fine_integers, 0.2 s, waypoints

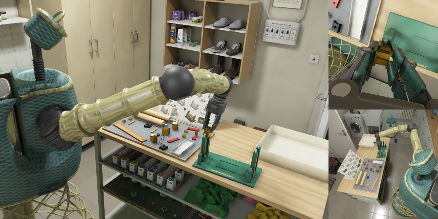R 784 -280 211, -14 12 -98, 48 -86 -18, 29. Base. Camera -106 -1324 908, 46 78 -41, 87 -49 4
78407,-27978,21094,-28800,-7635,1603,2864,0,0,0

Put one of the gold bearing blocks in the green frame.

78057,-27634,21045,-29179,-7746,1113,1871,1,0,3
